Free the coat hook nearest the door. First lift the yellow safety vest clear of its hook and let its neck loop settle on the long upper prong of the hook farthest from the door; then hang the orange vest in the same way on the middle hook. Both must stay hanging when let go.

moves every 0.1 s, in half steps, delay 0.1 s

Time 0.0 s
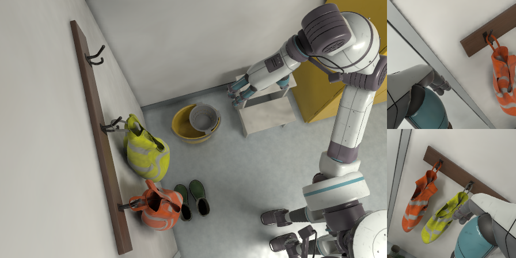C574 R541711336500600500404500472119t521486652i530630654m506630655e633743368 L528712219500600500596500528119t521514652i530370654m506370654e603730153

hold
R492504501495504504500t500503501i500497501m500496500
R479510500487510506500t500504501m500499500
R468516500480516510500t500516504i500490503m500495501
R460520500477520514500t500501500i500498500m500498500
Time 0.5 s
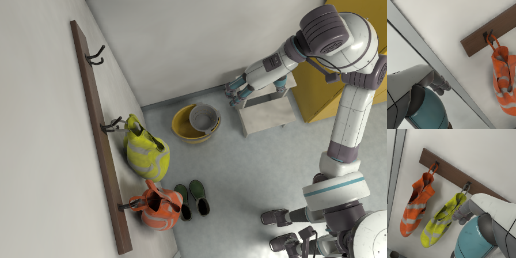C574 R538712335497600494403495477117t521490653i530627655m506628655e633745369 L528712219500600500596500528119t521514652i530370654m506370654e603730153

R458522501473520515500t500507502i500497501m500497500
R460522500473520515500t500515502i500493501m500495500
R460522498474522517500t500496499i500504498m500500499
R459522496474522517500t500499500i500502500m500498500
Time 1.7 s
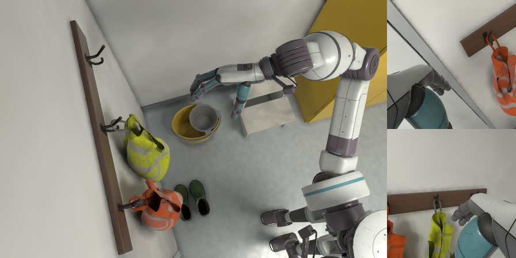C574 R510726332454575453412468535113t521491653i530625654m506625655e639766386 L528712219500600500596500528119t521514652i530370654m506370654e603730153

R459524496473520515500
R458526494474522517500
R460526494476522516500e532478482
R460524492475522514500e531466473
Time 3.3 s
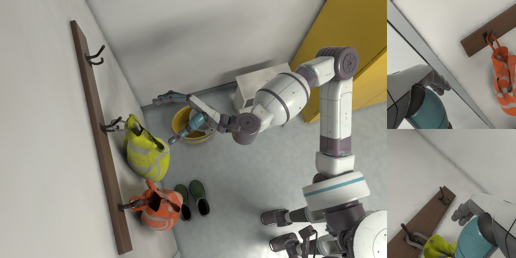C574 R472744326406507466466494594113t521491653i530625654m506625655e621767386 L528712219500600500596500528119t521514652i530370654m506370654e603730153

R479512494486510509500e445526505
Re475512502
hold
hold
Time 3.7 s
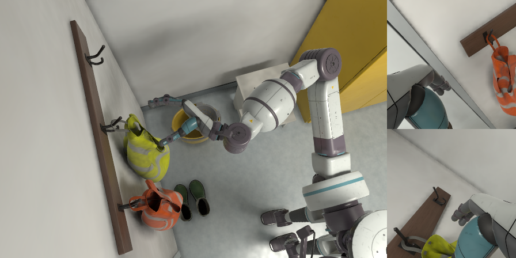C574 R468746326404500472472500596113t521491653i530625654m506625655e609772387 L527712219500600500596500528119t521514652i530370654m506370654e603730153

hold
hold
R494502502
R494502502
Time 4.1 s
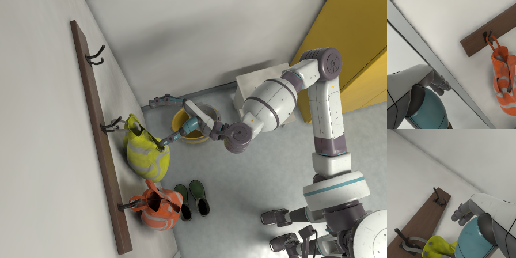C574 R468746326404500472472500596113t521491653i530625654m506625655e609772387 L528712219500600500596500528119t521514652i530370654m506370654e603730153

R498502501
hold
hold
hold
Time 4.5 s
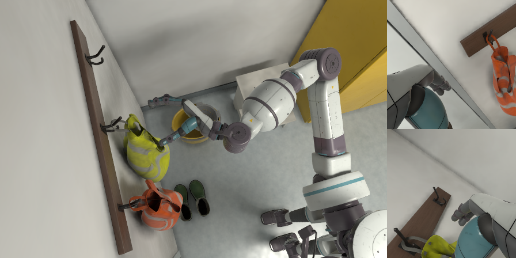C574 R467746326404500472472500596113t521491653i530625654m506625655e608772388 L528712219500600500596500528119t521514652i530370654m506370654e603730153

R482500495t500503500i500497500m500498500e478504496
R461500489t500506500i500494500m500495500e455510496
R445500486t500506500e439514492
R441500487t500506500i500495500m500495500e436516491
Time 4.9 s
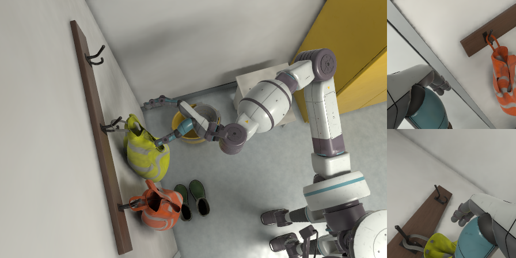C574 R463746324404500472472500596105t521496653i530620655m506622655e604773387 L528712219500600500596500528119t521514652i530370654m506370654e603730153

R446502488t500506500i500495500m500495500e441514487
R452498488t500506500i500495500m500495500e450510487
R463498489t500506500i500495500m500495500e456510487
R470498491t500506500i500495500m500495500e463510491
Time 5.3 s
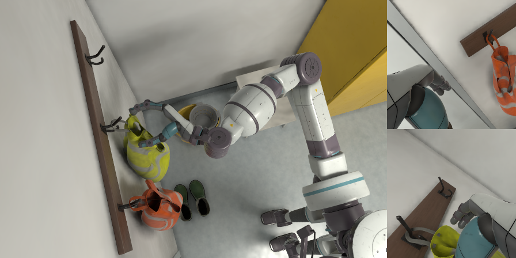C574 R451746321404501472472500596091t521503653i530614655m506616655e592775384 L527712219500600500596500528119t521514652i530370654m506370654e603730153

R484500495t500505500i500495500m500495500e477508495
Rt500505500i500495500m500495500e491504499
R500502500t500505500i500495500m500495500
Rt500505500i500495500m500495500
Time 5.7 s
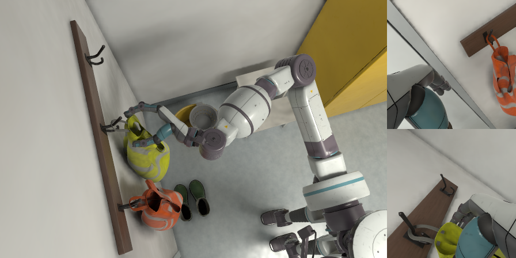C574 R448746320404500472472500596078t521510653i530607655m506609655e587777383 L528712219500600500596500528119t521514652i530370654m506370654e603730153

Rt500504500i500495500m500495500
Rt500504500i500495500m500495500
Rt500499500i501500500m500495500
Ri500501500m500495500
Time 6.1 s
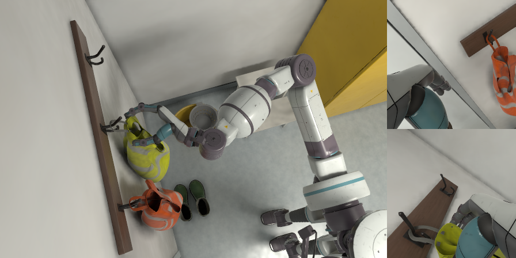C574 R448746320404500472472500596070t522512653i530604655m506603655e587777383 L528712219500600500596500528119t521514652i530370654m506370654e603730153

Rm500495500
Rm500495500
Rt500508500i500495500m500498499
Rt501523498i500486499m500495498
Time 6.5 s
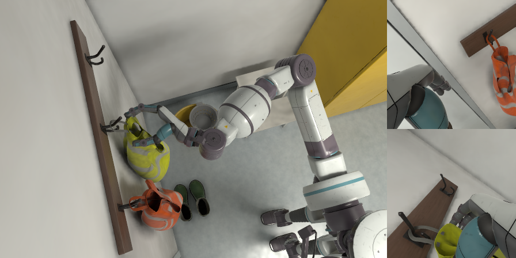C574 R448746320404500472472500596070t522511653i530604655m506598655e587777383 L528712219500600500596500528119t521514652i530370654m506370654e603730153

Rt502536495i500479498m500491498
Rt502538493i500477497m500488498
Rt503538492i499475496m500486497
hold
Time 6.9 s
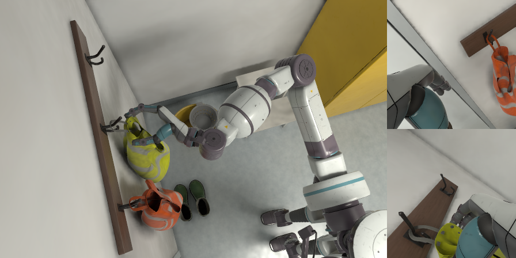C574 R448746320404500472472500596065t521515653i530602654m506599654e587777383 L528712219500600500596500528119t521514652i530370654m506370654e603730153

hold
hold
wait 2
R503498501
R503498503
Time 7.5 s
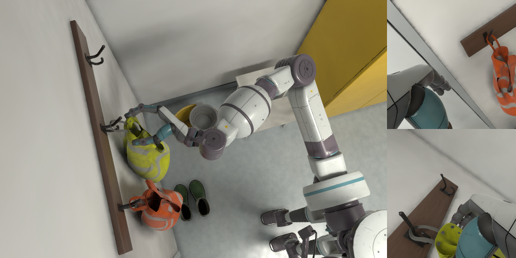C574 R448746320404500472472500596065t521515653i530602654m505599654e587777383 L528712219500600500596500528119t521514652i530370654m506370654e603730153

hold
hold
hold
R509488501501502491500
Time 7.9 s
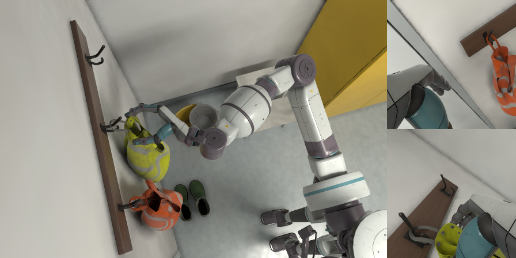C574 R448745321404500472472500596065t521515653i529602654m505599654e587777383 L528712219500600500596500528119t521514652i530370654m506370654e603730153

R518476505505502482500
R525466505506500479500
R525462505506500479500
R523458505503500484500
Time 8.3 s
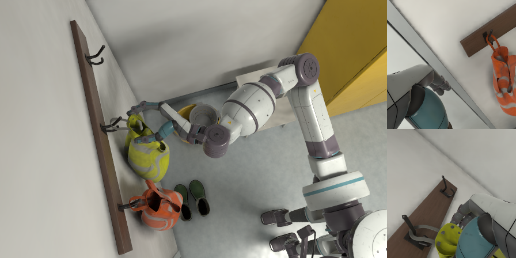C574 R451742321405510472472500596065t521515653i529602654m505599654e590773382 L527712219500600500596500528119t521514652i530370654m506370654e603730153

R523454505501500491500
R525450507
R533444513
R545442522
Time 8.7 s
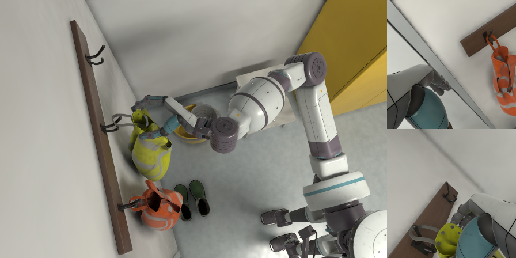C574 R456733323406518472472501596065t521515653i529602654m505599654e593768381 L528712219500600500596500528119t521514652i530370654m506370654e603730153

R549446537
R525466566
R494488592
R469504608
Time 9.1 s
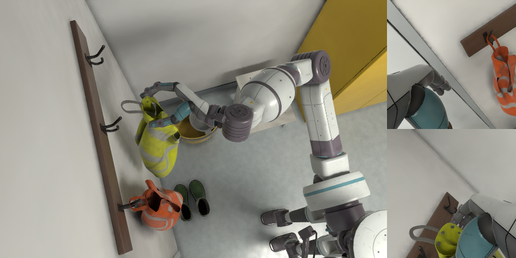C574 R464722333406518472472500596065t522515653i529602654m505599654e598772385 L529711218500600500596500528119t521514652i530370654m506370654e603730153

R464506612
R466506611
R471502608
R475500607501502502500t502537492
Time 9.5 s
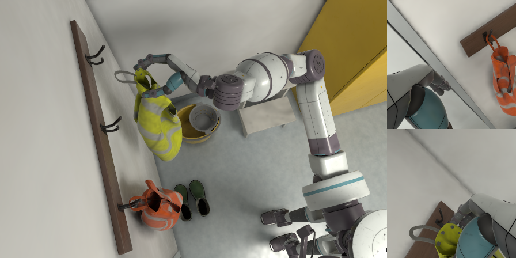C574 R457724354406519472471501596065t521515653i529602654m505599654e598780389 L527712219500600500596500528119t521514652i530370654m506370654e603730153

R476500602
R470506589
R464510570
R462516539
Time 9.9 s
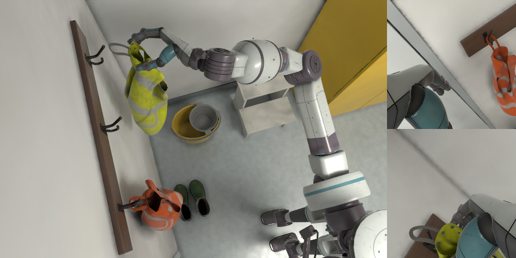C574 R452724375406519472471500596065t521515653i529602654m505599654e596786391 L528712219500600500596500528119t521514652i530370654m506370654e603730153

R470514512
R484506497
hold
hold
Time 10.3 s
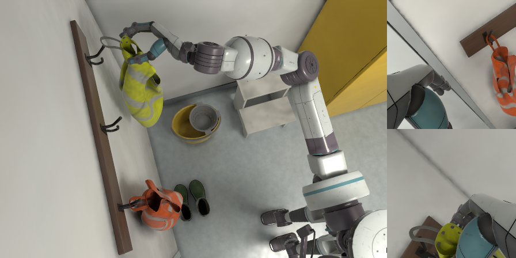C574 R445727380406519472472500596065t521515653i529602654m505599654e594786390 L527712219500600500596500528119t521514652i530370654m506370654e603730153

hold
hold
R498502501
R497502499
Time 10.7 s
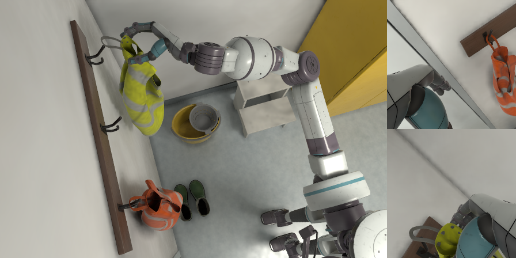C574 R445727380406518473472500596065t521515653i529602654m505599654e594785390 L528712219500600500596500528119t521514652i530370654m506370654e603730153

R499500496
R501500497
hold
hold
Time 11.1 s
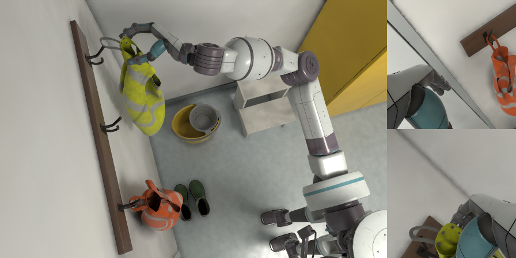C574 R445727380406518473472500596065t521515653i529602654m505599654e594785390 L528712219500600500596500528119t521514652i530370654m506370654e603730153

hold
R489506497501500496500
R482510495504500492500
R479516492504500492500
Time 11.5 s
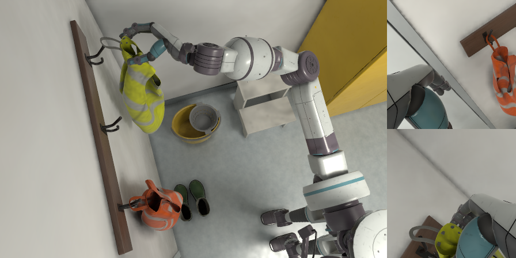C574 R444728380406519473472500596065t521515653i529602654m505599654e594785390 L528712219500600500596500528119t521514652i530370654m506370654e603730153

R479524492
R480528496499500498500
R482532497
R484532497
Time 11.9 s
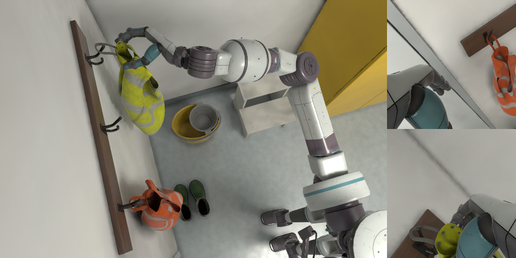C574 R439733378407523473472500596065t521515653i529602654m505599654e592784389 L528712219500600500596500528119t521514652i530370654m506370654e603730153

R486530496
R488526495499500504500
R490524495497500509500
R490524495496500514500
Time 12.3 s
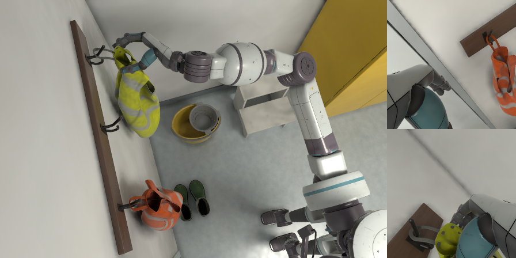C574 R436739378406521473472500596065t521515653i529602654m505599654e591788390 L528712219500600500596500528119t521514652i530370654m506370654e603730153

R489522497496500514500
R489522499496500514500
R491518499496500514500
R495510497
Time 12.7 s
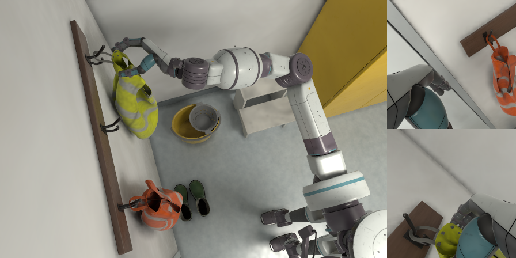C574 R434743377405513473472500596065t521515653i529602654m505599654e590793392 L528712219500600500596500528119t521514652i530370654m506370654e603730153

hold
hold
R502500499
hold
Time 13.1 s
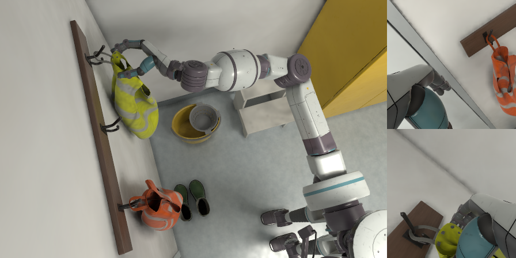C574 R433744377404509473472500596065t521515653i529602654m505599654e589795392 L528712219500600500596500528119t521514652i530370654m506370654e603730153

L500500500
Rt501519498i500487499m501493499
R503500501t500501500i500499500m500499500
Rt500499500i500501500m500501500
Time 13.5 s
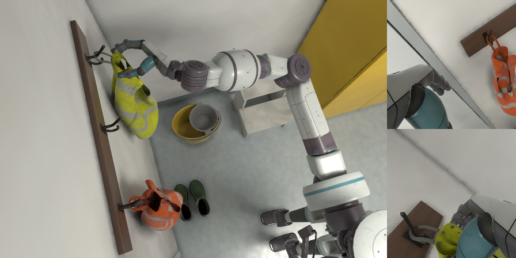C574 R433744377404509472472500596065t521515653i529602654m505599654e589795392 L528712219500600500596500528119t521514652i530370654m506370654e603730153

R504500501
Rt500501500i500501500m500501500
R504500501t499500500i500501500m500501500
Rt500496500i500505500m500505500
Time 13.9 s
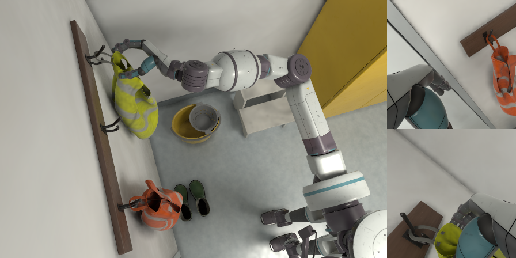C574 R434744377404509472472500596070t521512653i530604654m505600654e590796392 L528712219500600500596500528119t521514652i530370654m506370654e603730153

R503500503t500492500i500509500m500508500
R505500503t500491500i500510500m500510500
R511500503t500491500i500510500m500511500
R523500505t500492500i500509500m500511500
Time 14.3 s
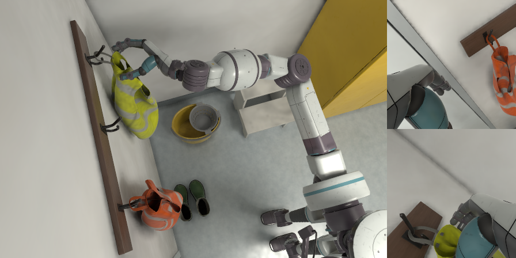C574 R435744377404509472472500596085t521505653i530613655m505609654e590797393 L528712219500600500596500528119t521514652i530370654m506370654e603730153

R542500512t500491500i500509500m500511500
R560494517500498500500t500491500m500510500
R572492523500496500500i500504500m500506500
R582488514501496502500
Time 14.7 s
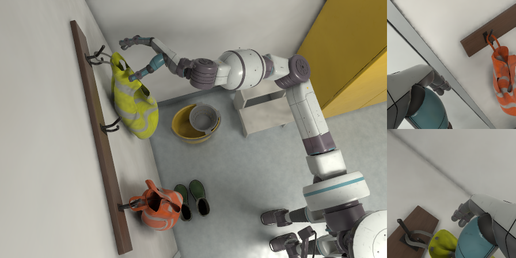C574 R445744380404509472472500596113t521492653i530626654m505624655e593810397 L528712219500600500596500528119t521514652i530370654m506370654e603730153

R590488493501494502500i500499500
R579490458500494500500
R553496422500494500500
R532500395500492500500
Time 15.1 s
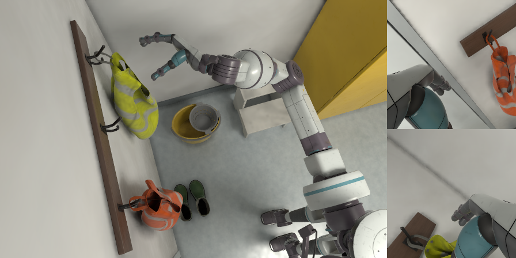C574 R461742378405508469469500595114t521491653i530625655m505625655e592824398 L528712219500600500596500528119t521514652i530370654m506370654e603730153

R521504386500492500500
R519504389500492500500
R520504391500492500500
R520506391500492500500
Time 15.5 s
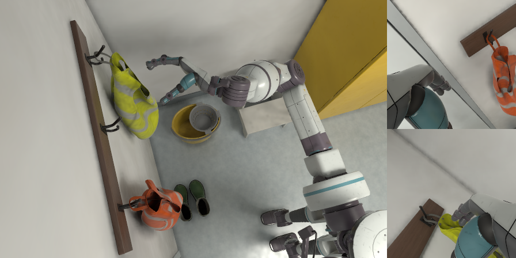C574 R467742356407507465465500594114t521491653i530625654m505625655e593819399 L528712219500600500596500528119t521514652i530370654m506370654e603730153

R520504391500492500500
R520504391500492500500
R520504391500492500500
R520504391499492498500
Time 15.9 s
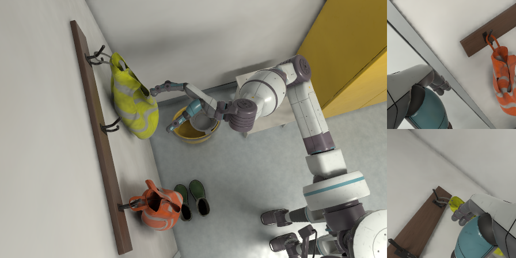C574 R471743333408506460460500592114t521491653i530625654m505625655e595806397 L528712219500600500596500528119t521514652i530370654m506370654e603730153

R518504391499492498500
R518504391500492500500
R520506391500492500500
R520504391500494500500
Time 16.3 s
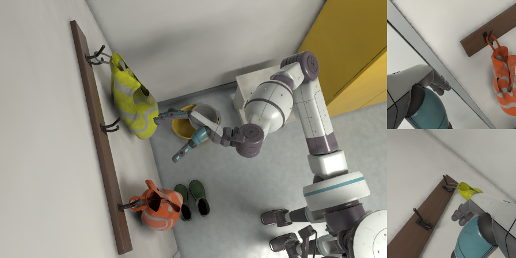C574 R476744309410506456456500590114t521491653i530625654m505625655e596788392 L528712219500600500596500528119t521514652i530370654m506370654e603730153

R520502391500494500500
R518504398502492499500
R517504407502492499500
R513504427500494500500
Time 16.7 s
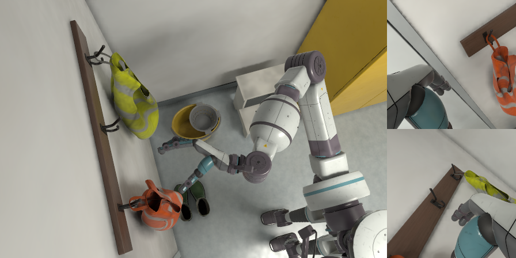C574 R480745286412505452452500588114t521491653i530625654m505625655e595770382 L528712219500600500596500528119t521514652i530370654m506370654e603730153

R509502449e480476475
R506502473e478500490
R501500491500498500500
hold
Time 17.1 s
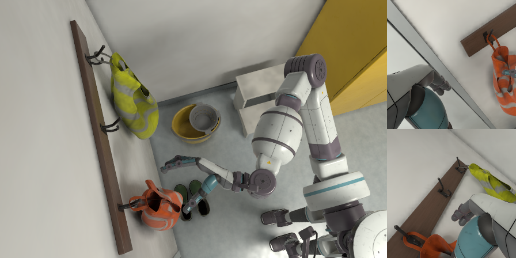C574 R483746274413505450450500587114t521491653i530625654m505625655e591764376 L528712218500600500596500528119t521514652i530370654m506370654e603730153

R501498502
hold
hold
hold
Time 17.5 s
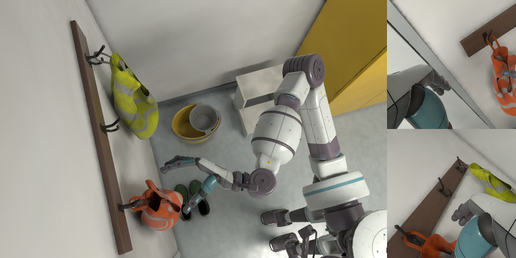C574 R483745274414505450449500586114t521491653i530625654m505625655e591764376 L528712219500600500596500528119t521514652i530370654m506370654e603730153

R501498497
hold
hold
hold
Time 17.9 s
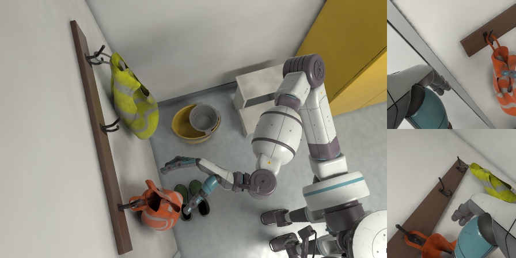C574 R483745273414505450449500586114t521491653i530625654m505625655e591764376 L528712219500600500596500528119t521514652i530370654m506370654e603730153

R483500493t500501500i500498500m501498500e483500493
R464502486t500505500i500494500m501495500e466500486
R447504479m500495500e454500479
R440504475t500504500i500495500m500495500e450500474
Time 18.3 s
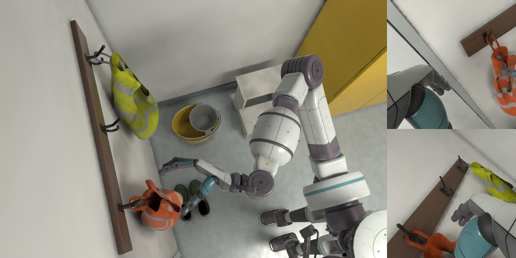C574 R480745272414505450449500586109t521493653i530622655m506623654e587764375 L528711219500600500596500528119t521514652i530370654m506370654e603730153

R442504474t500504500i500495500m500495500e451500471
R452500475t500505500i500495500m500495500e456500474
R464496480t500504500i500495500m500495500e464500478
R474498485t500504500i500495500m500495500e473500481
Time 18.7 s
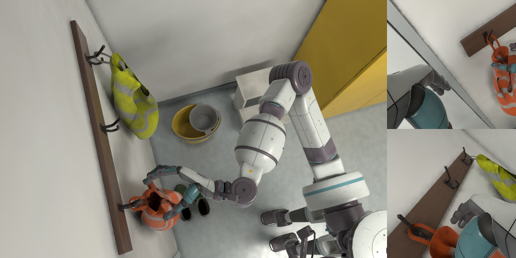C574 R468746267414506450449500586096t521499653i530615655m506616654e577763369 L527712219500600500596500528119t521514652i530370654m506370654e603730153

R485502492t500504500i500495500m500495500e484502490
Rt500504500i500495500m500495500
Rt500504500i500495500m500495500
Rt500504500i500495500m500495500
